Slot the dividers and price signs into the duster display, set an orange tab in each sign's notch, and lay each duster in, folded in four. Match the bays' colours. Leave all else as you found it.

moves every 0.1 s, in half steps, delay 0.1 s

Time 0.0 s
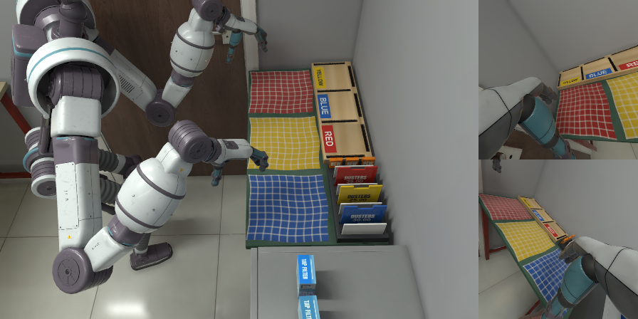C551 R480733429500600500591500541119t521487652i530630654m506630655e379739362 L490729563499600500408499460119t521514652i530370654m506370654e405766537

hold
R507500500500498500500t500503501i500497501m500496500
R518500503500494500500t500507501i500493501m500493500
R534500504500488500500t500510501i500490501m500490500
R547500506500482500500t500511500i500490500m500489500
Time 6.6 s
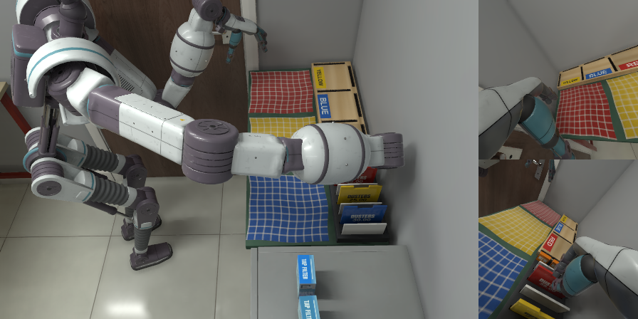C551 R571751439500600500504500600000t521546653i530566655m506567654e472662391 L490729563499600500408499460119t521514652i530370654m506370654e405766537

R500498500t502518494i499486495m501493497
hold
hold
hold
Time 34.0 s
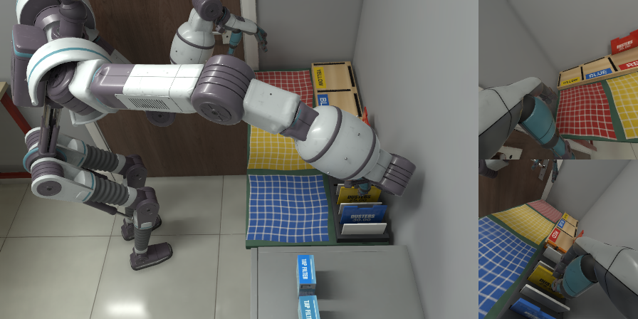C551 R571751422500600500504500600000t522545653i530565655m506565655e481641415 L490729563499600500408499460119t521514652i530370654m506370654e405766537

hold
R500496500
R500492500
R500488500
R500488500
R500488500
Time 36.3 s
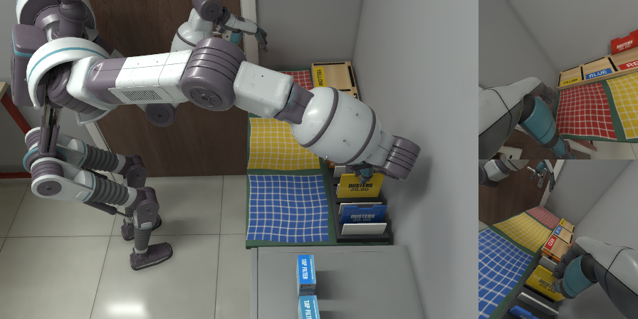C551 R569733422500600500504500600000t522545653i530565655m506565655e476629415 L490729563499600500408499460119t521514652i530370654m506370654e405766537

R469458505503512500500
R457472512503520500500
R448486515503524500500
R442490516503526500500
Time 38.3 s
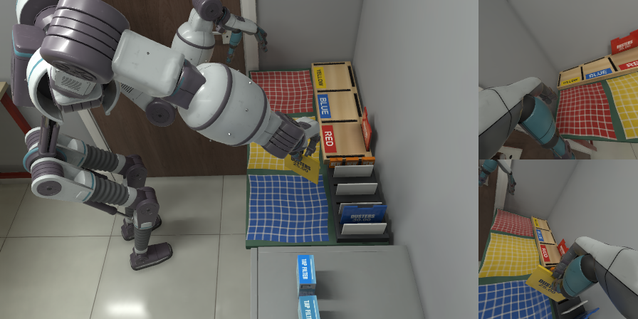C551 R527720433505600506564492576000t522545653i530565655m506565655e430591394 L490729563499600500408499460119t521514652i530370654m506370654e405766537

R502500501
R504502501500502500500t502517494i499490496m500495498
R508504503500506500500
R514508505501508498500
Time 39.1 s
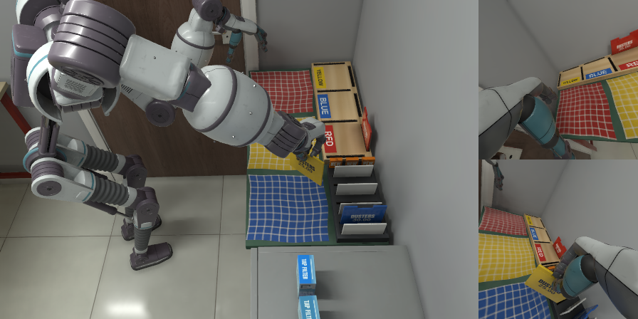C551 R532723435506600507571491570000t522545653i530565655m506566655e432593393 L490729563499600500408499460119t521514652i530370654m506370654e405766537

R526512519501520498500e517506507
R524508522500520497500e515504510
R519506521500518497500e511504505
R517502522501516498500e507506500
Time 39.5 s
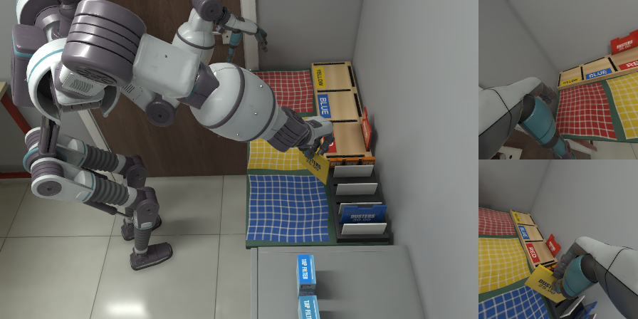C551 R537725439508600506580490560000t522545653i530565655m506566655e436594395 L490729563499600500408499460119t521514652i530370654m506370654e405766537

R513500519501514498500e505506496
R510502517501514498500e503508492
R509502519500512497500e501512488
R507500517500510497500e497516480
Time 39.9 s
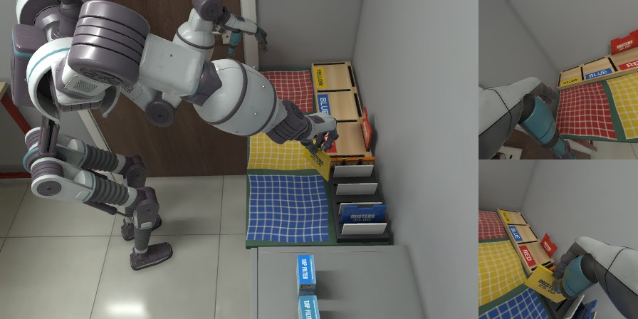C551 R540726443509599506586489550000t522545653i530565655m506566655e438595396 L490728563499600500408499460119t521514652i530370654m506370654e405766537

R506498516501510498500e494526467
R505498513501508498500e490536451
R501502513501508498500e486552436
R499502509e483560434
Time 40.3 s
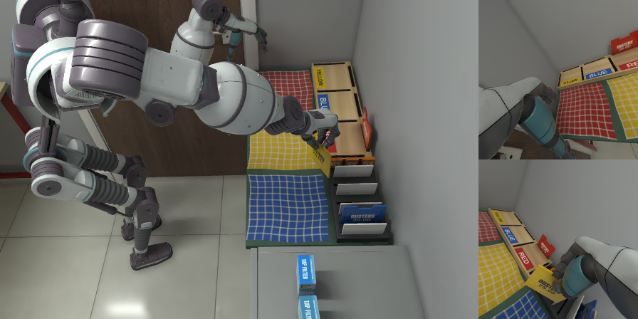C551 R541726447510599505589489545000t522545653i530565655m506566655e438600390 L490729563499600500408499460119t521514652i530370654m506370654e405766537

R501496508501504498500e484562437
R500498507500504500500e486568441
R500498510500504500500e487572442
R500500510e491574447
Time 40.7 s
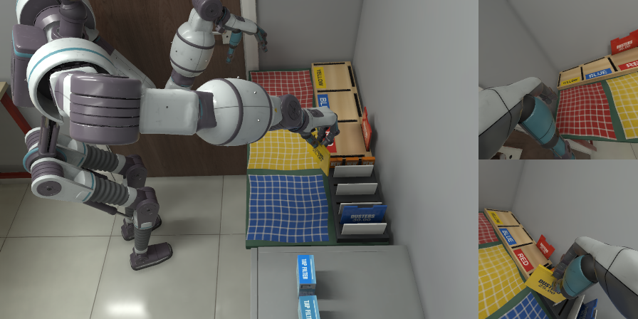C551 R541726448511599505590488542000t522545653i530565655m506566655e434613377 L490729563499600500408499460119t521514652i530370654m506370654e405766537

R501496508501504498500e490580449
R500498510501504498500e492582455
R499498512500506500500e496586460
R501496513500506500500e498590464
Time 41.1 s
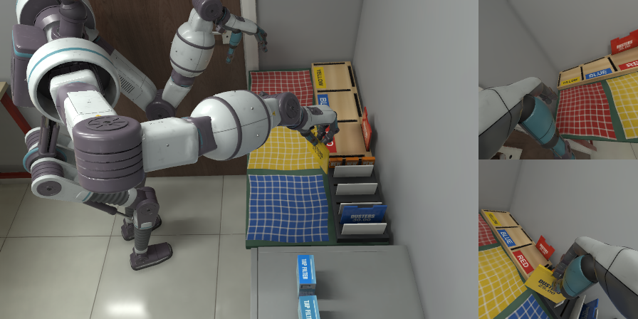C551 R541725450512599505591487539000t522545653i530565655m506566655e433630366 L490729563499600500408499460119t521514652i530370654m506370654e405766537

R500498514501504498500e499590470
R498498513500504497500e500590476
R498498513498504499500e502596480
R498498513500504500500e505596486
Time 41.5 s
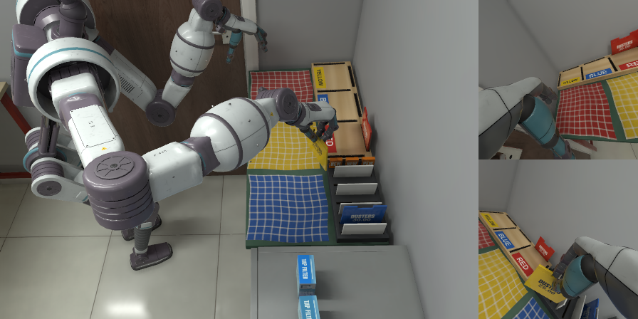C551 R541725453512599505593487536000t522546653i530565655m506566655e432649359 L490729563499600500408499460119t521514652i530370654m506370654e405766537

R498498503500504500500e501588491
R499498494500504500500e494580491
R499498494e496576495
R497498500500502500500e498572499
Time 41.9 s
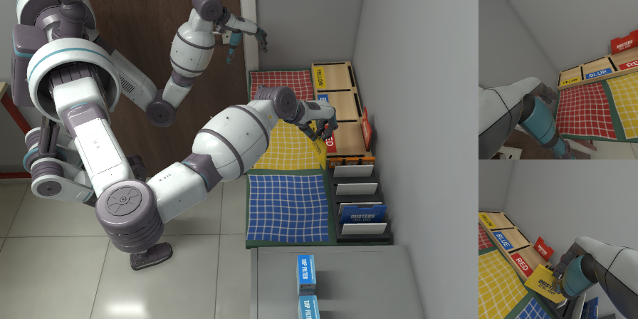C551 R541724454512599505593487533000t522546653i530565655m506566655e432668357 L490729563499600500408499460119t521514652i530370654m506370654e405766537

R497500508e505572506
R500498514e510566510
R498498516e512542511
R496500517500502500500e510514507
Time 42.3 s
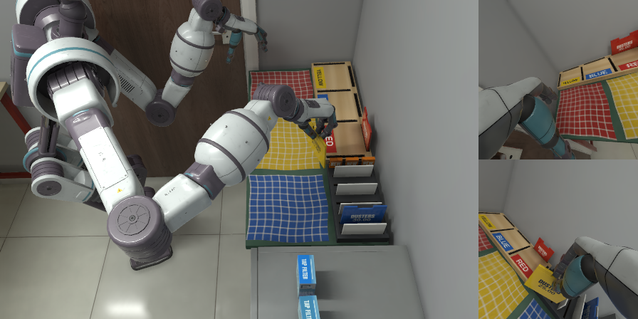C551 R541724455512599505594487532000t522546653i530565655m506566655e433683358 L490729563499600500408499460119t521514652i530370654m506370654e405766537

R497490515500504497500e508494503
R494494515498506499500t502516495m500494497e509500504
R493494517500506500500e511508508
R492492521501504498500e510512507
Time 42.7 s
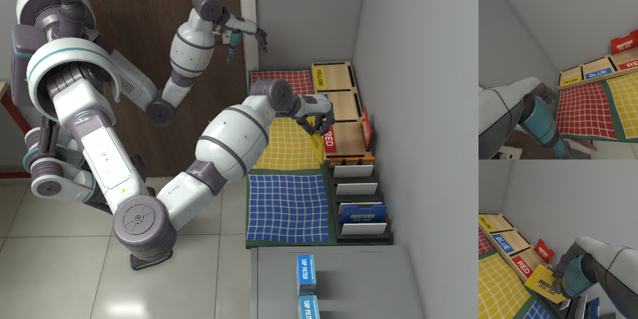C551 R540723459513599504595486529000t522545653i530565655m506566655e435685359 L490728563500600500408499460119t521514652i530370654m506370654e405766537

R487492525501504498500e511516508
R485488531501506498500e518524516
R479482537500508500500e523530519
R472478544498506499500e527540524
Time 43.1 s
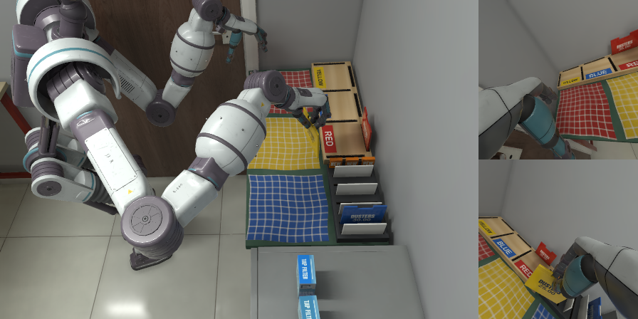C551 R537721465514599504596485525000t522545653i530565655m505566655e438689361 L490728563500600500408500460119t521514652i530370654m506370654e405766537

R468478546500504497500e528548530
R468478541501504498500e525546527
R470478535e525540527
R471480531500502500500e521538525
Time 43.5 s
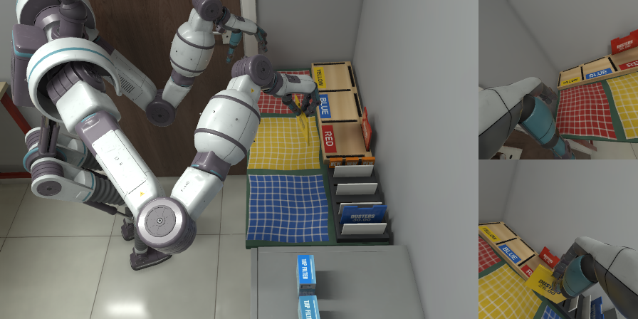C551 R530716474516599504596484522000t522545653i530565655m505566655e443697366 L490729563499600500408499460119t521514652i530370654m506370654e405766537

R474482526e520536527
R477484523498500499500e517530522
R480486518e515526520
R482490514500498500500e510522517
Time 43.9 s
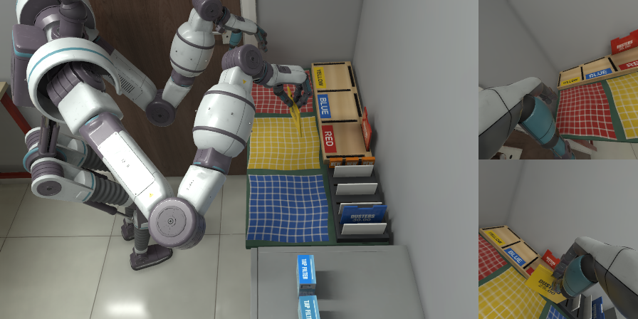C551 R525712479517599504596483521000t522545653i530565655m505566655e447704372 L490729563499600500408499460119t521514652i530370654m506370654e405766537

R485492511e508520516
R489492509e508514513
R491494509e507510510
R494496505e505506506
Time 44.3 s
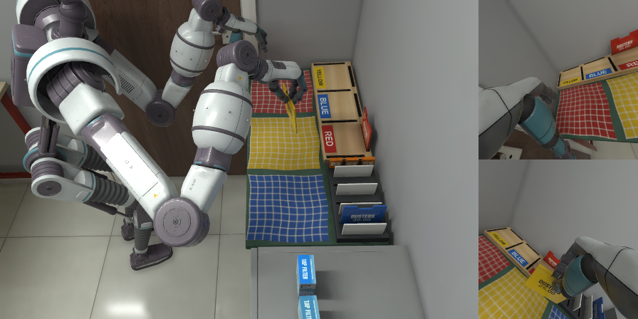C551 R522710481517599504596483522000t522545653i530565655m505566655e449709375 L490728563499600500408499460119t521514652i530370654m506370654e405766537

R496498502e504506505
Re502502501
hold
hold
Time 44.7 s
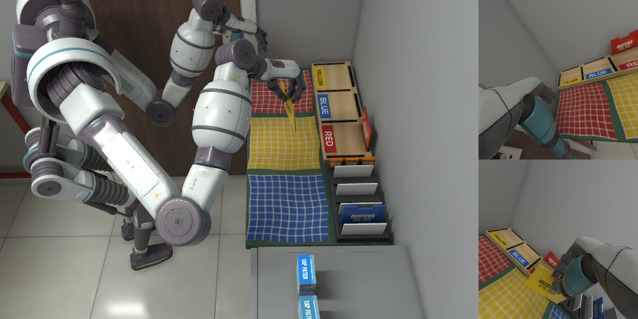C551 R521710482517599504596483522000t522545653i530565655m505566655e450710376 L490729563499600500408499460119t521514652i530370654m506370654e405766537

hold
R507502507
R516504516500502497500
R525506527501504496500
R532510538501504496500
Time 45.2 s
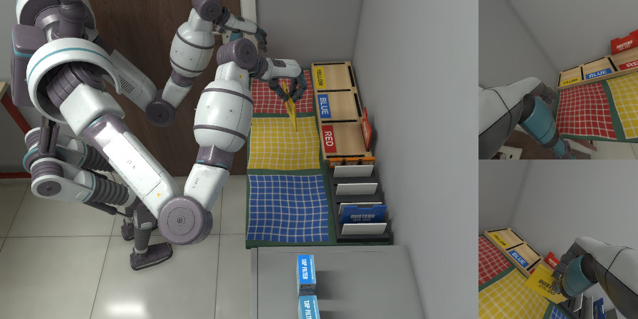C551 R523710483517598504596482522000t522545653i530565655m505566655e452711378 L490728563500600500408499460119t521514652i530370654m506370654e405766537

R540512548501504496500
R545512551501504496500
R548512554499506494500
R546514552500506493500
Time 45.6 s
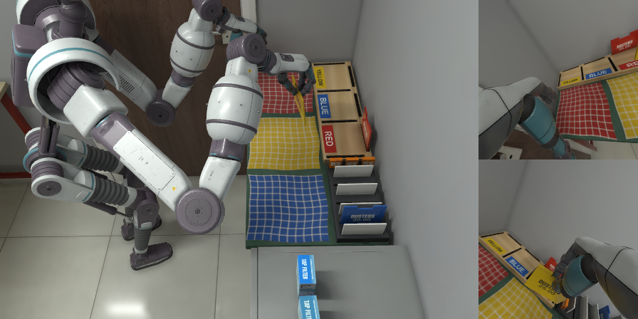C551 R531713493520598504596480519000t522545653i530565655m505566655e459719390 L490729563499600500408499460119t521514652i530370654m506370654e405766537

R545514554500506493500
R546514552502506494500
R548514554502506494500
R548514554500504493500e527512556
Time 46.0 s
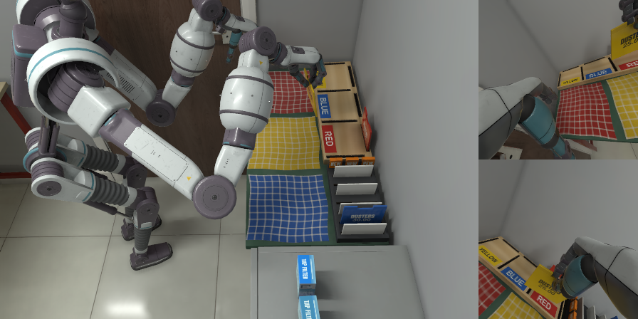C551 R541716504524597503596476514000t522545653i530565655m505566655e467724404 L490729563499600500408499460119t521514652i530370654m506370654e405766537

R546514552500504493500e525508555
R546512552500506493500e522510555
R546512552502506494500
R546514552502506494500
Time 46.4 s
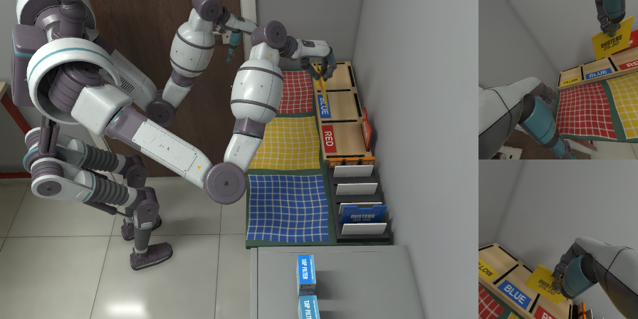C551 R552719516527596502596472510000t522545653i530565655m505566655e473727417 L490728563499600500408499460119t521514652i530370654m506370654e405766537

R546514552500506493500
R546514552500506493500
R545514554500504493500
R545514554502504494500
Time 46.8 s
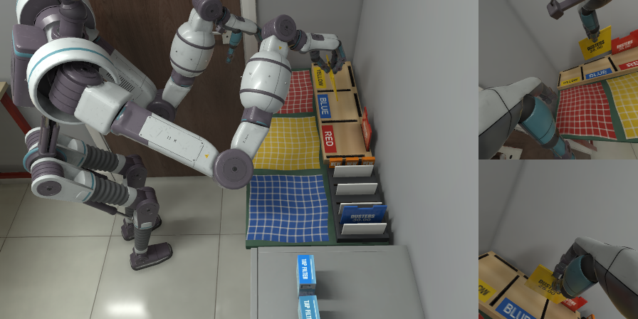C551 R562722527531595501595469506000t522545653i530565655m505566655e477729430 L490729563499600500408499460119t521514652i530370654m506370654e405766537

R538518557502504494500e512502555
R532520559502504494500e511502554
R525524562501504496500e508504557
R522526562501504496500e506506561
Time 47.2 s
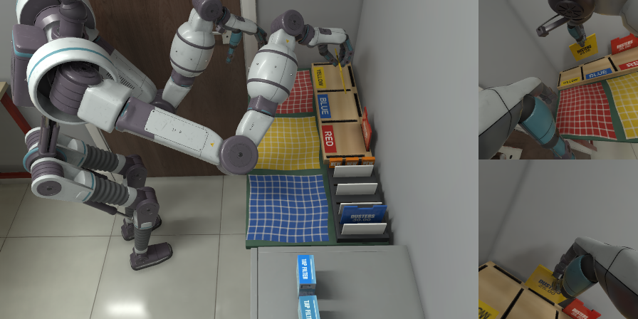C551 R570725540534594501594466503000t522545653i530565655m505566655e480729443 L490729563499600500408499460119t521514652i530370654m506370654e405766537

R521526564501504496500e505504562
R521528564501504496500e505502562
R521528564500504497500
R521526564500504497500
